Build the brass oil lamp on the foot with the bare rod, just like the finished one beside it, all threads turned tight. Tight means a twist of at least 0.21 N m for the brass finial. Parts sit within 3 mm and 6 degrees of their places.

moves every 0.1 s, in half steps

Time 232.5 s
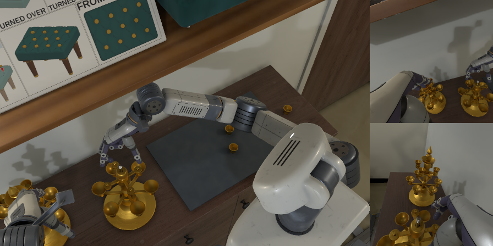C556 R453769400504591459400503495090t515491624i522603625m505588625r490540566l478539559e549759435 L432707333525594524569500427096t515512623i521394624m504394625r487393622l472396602e444721247

Rm501518500
hold
hold
R512506506501498502500t500515502i500486502m500490500
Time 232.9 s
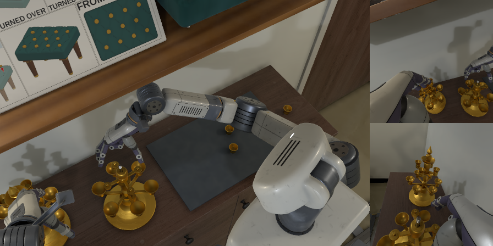C556 R453769400504591459400503495096t515488623i524606624m506606625r490540566l478539559e549759435 L432707333525594524569500427096t515512623i521394624m504394625r487393622l472396602e444721247

R527512514t500518501i500484501m500488500
R550524527503498501500t500516501i500486501m500488500
R572534539504496500500t500511500i500490500m500488500
R589542546504496500500t500507500i500489500m500488500
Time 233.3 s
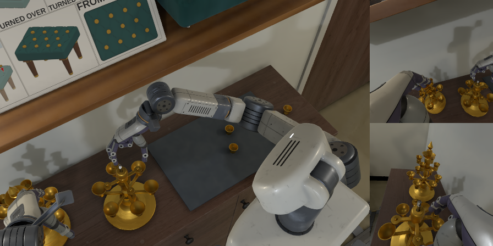C556 R462773404504592461400502494068t515507624i524589626m506591625r490540566l478539559e558763439 L432707333525594524569500427096t515512623i521394624m504394625r487393622l472396602e444721247

R594544548505494502500t500508500i500489500m500488500
R597546549505494502500i500496500m500494500
R594544548504494500500i500496500m500495500
R597544549504494500500t500503500m500496500
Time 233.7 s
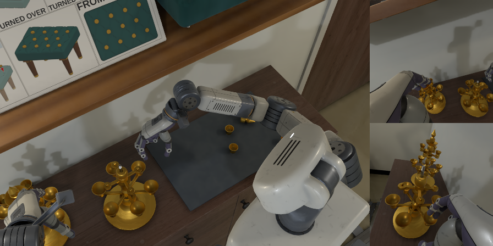C556 R481782414504593465400501490051t515514624i524579626m506580625r490540566l478539559e578769443 L432707333525594524569500427096t515512623i521394624m504394625r487393622l472396602e444721247

R594544548504494500500t500502500m500498500
R595546550505494502500t500510499i500494499m500495499r500500498l501500498
R594546548505494502500t500503500i500498500m500498500r500500499l501500500e608494504
R597546549506494499500t500499500i500501500m500499500r500500501
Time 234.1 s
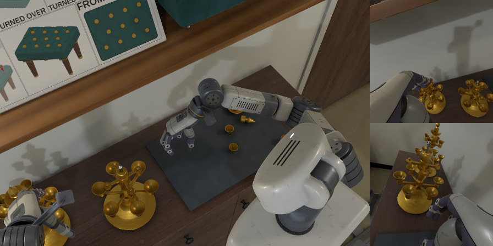C556 R499791424504595468401500486039t515521624i524574625m506575625r490540565l479539558e599770445 L432707333525594524569500427096t515512623i521394624m504394625r487393622l472396602e444721247

R596544547506496499500r500500501l500500501
R594544548504496500500m500501500
R595544550505494502500t500499500
R595546550505494502500
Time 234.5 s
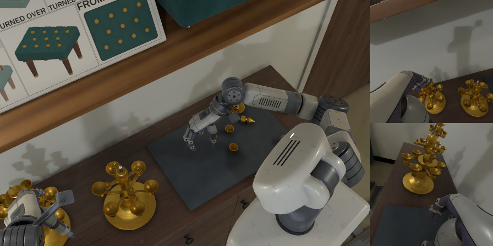C556 R518799433505596472401500483045t515517624i524577625m506576625r490540566l479539559e619766443 L432707333525594524569500427096t515512623i521394624m504394625r487393622l472396602e444721247

R597546549505494502500
R596546547504496500500
R594544548504496500500
R582548543504496500500
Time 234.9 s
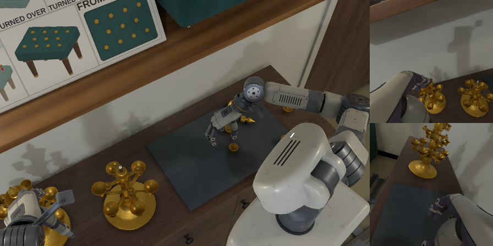C556 R537808443505597476402500480045t515517624i524577625m506577625r490540566l479539559e635760439 L432707333525594524569500427096t515512623i521394624m504394625r487393622l472396602e444721247

R568550536504496500500
R541550520
R516542510502498499500
R501526502
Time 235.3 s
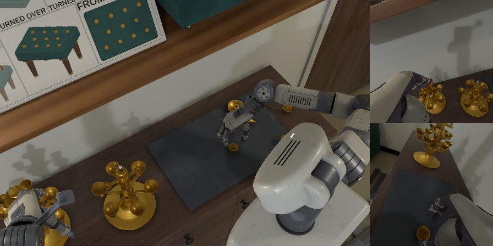C556 R546818448505597478402500478045t515517624i524577625m506577625r490540566l479539559e641758436 L432707333525594524569500427096t515512623i521394624m504394625r487393622l472396602e444721247

hold
R500502500
hold
hold
R500510500
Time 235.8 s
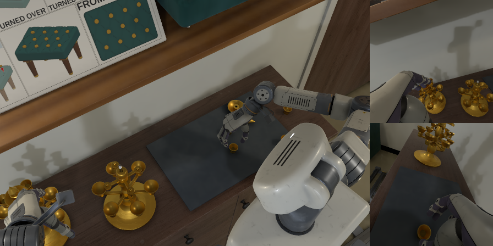C556 R546819448505597478403500478045t515517624i524577625m506577625r490540566l479539559e640758436 L432707333525594524569500427096t515512623i521394624m504394625r487393622l472396602e444721247

R500520500501500502500
R500530500
R500530500
R500528500
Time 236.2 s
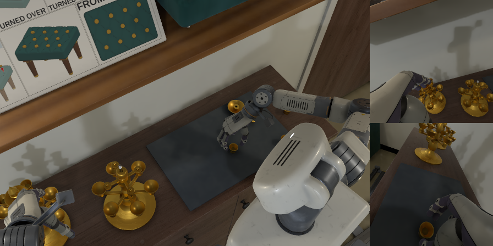C556 R546825448505598478403500478045t515517624i524577625m506577625r490540566l479539559e640761435 L432707333525594524569500427096t515512623i521394624m504394625r487393622l472396602e444721247

R500524500
R500518500
R500512500
hold
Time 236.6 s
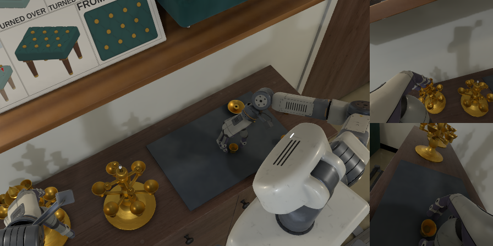C556 R546828448505598478403500478045t515517624i524577625m506577625r490540566l479539559e639763435 L432707333525594524569500427096t515512623i521394624m504394625r487393622l472396602e444721247

hold
hold
Rt500505500i500495500m500495500
hold
Rt500505500i500495500m500495500
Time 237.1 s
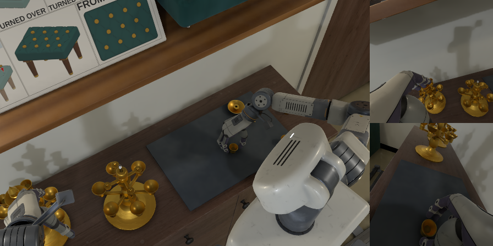C556 R546828448505598478403500478037t515520624i524572625m506572625r490540566l479539559e639763435 L432707333525594524569500427096t515512623i521394624m504394625r487393622l472396602e444721247

Rt500504500i500495500m500495500
Rt500504500i500495500m500495500
Rt500504500i500495500m500495500
Rt500504500i500494500m500495500
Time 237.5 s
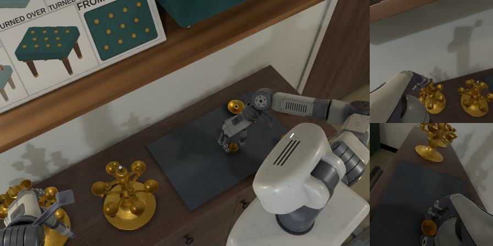C556 R546828448505598478403500478027t515525624i524567626m506567625r490540566l479539559e639763435 L432707333525594524569500427096t515512623i521394624m504394625r487393622l472396602e444721247

Rt500504500i500494500m500495500
Rt500499500i500499500m500498500
Rt500505499i499498499m500499499
Rt501510498i499497499m500498499r500500498l500501498
